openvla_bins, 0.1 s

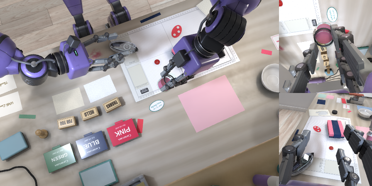R -73 -141 775, 84 -33 44, 42 90 -13, 62. L 92 -46 759, -40 41 82, 45 87 -22, 32. Camera 1651, 0 -26 -97

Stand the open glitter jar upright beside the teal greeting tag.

123 131 128 121 114 132 124 129 145 133 136 145 123 49
